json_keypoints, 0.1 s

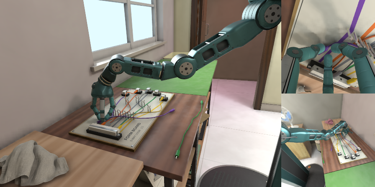R 568 426 33, -4 21 -98, -96 -27 -2, 15, tips 0 -16 152, 13 8 152, -14 8 152. Base. Camera 11 852 400, 58 -73 -37, -80 -60 -7
{"arm": {"points": [572.0, 401.3, 150.0, 584.5, 430.7, 33.0, 550.6, 421.3, 32.3], "thumb": [0.0, -16.1, 152.2], "index": [13.3, 7.7, 151.7], "middle": [-14.0, 8.1, 152.0]}, "base": [0.0, 0.0, 0.000]}

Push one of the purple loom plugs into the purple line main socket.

{"arm": {"points": [568.8, 410.9, 153.7, 587.4, 433.6, 35.3, 544.6, 421.8, 34.6], "thumb": [0.0, -20.2, 152.4], "index": [18.5, 10.7, 152.4], "middle": [-16.9, 10.0, 152.0]}}
